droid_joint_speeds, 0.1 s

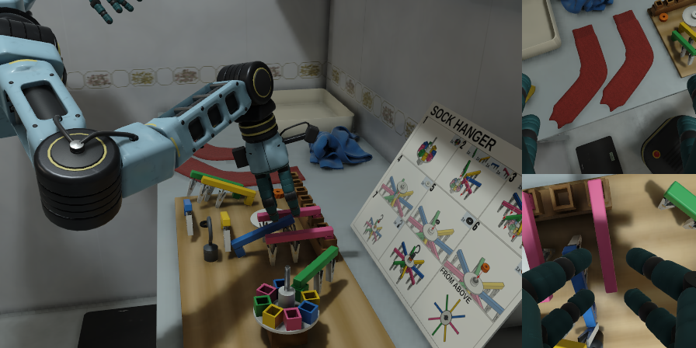R joints -16 67 17 121 -122 92 -37, 410 -434 931, 24 -15 -96, -53 -85 0, 25, tips 19 -20 131, 19 21 131, -19 20 131, -19 -20 131. L joints 63 69 -17 138 -82 91 -69, 386 182 1204, 54 -41 -73, -67 -73 -9, 112, tips 19 66 131, 19 -66 131, -19 -66 131, -19 66 131. Torso joints 705. Base. Camera -56 -1053 1339, 51 75 -41, 83 -56 0

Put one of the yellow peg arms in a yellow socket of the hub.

[0.97, -0.25, -1.04, 0.22, -0.21, 0.66, 2.22, 0.78, 0.000, 0.000, 0.000, 0.000, 0.000, 0.000, 0.000, 0.000, 0.000, 0.000, 0.000, 0.000, 0.01, -0.01, -0.02, -0.01, -0.01, 0.01, 0.00, 0.00, 0.000, 0.000, 0.000, 0.000, 0.000, 0.000, 0.000, 0.000, 0.000, 0.000, 0.000, 0.000, -0.001, 0.000, 0.000, 0.00]
